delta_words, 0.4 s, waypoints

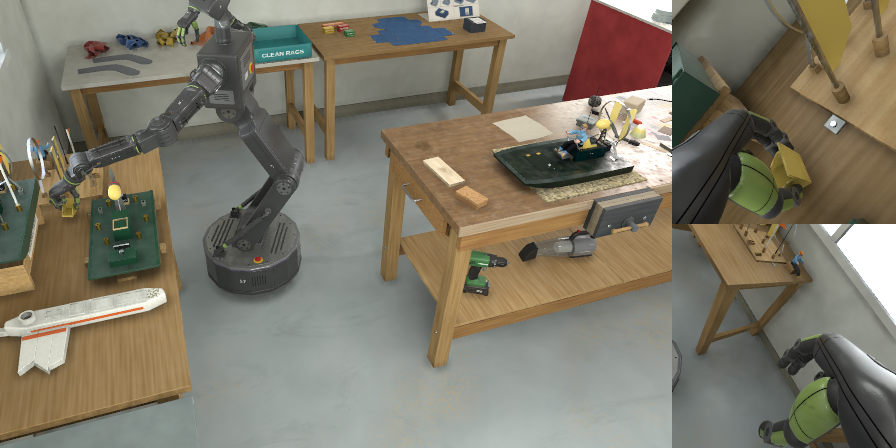R -699 937 2598, 0 100 -1, -66 -1 -75, 64, tips 15 7 124, 24 86 125, 6 87 126, -10 41 66, -21 39 59. L -970 1187 1586, -1 100 0, 100 1 -1, 35, tips 15 -21 124, 24 -71 125, 6 -71 125, -10 -40 61, -21 -39 55. Base. Camera 1231, 1 62 78, 100 -1 0

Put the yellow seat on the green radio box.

R right 1 tipaway 0 open 1t500501500m500501500r500500500l499500500 L right 39 up 81 near 38 close 14t501483497i499509498m500509497r500499496l500499497 B500500500
